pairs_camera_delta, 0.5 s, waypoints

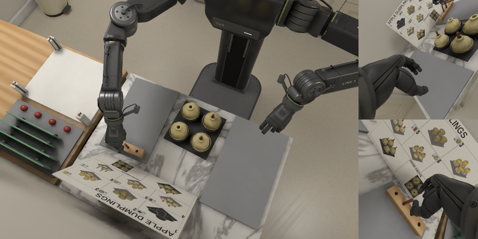R -212 91 963, 5 37 93, -10 93 -36, 10, tips 14 23 91, 15 55 92, 5 37 62, -8 34 55, -18 33 50. L 317 17 898, 5 37 93, 71 -66 23, 39, tips 12 -13 105, 20 -65 106, 5 -65 106, -8 -34 56, -18 -33 50. Base. Camera 1017, -5 -37 -93

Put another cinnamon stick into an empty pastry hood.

R: position x=+2 y=+12 z=+30 grip=-1 thumb thumb_x=+0 thumb_y=+2 thumb_z=+0 index index_x=+0 index_y=-2 index_z=+0 middle middle_x=+0 middle_y=+0 middle_z=+0 ring ring_x=+0 ring_y=+0 ring_z=+0 little little_x=+0 little_y=+0 little_z=+0 | L: position x=+0 y=+0 z=+0 grip=-1 thumb thumb_x=+0 thumb_y=+0 thumb_z=+0 little little_x=+1 little_y=+0 little_z=-1 | base forward=+0 left=+0 turn_left=+0.0
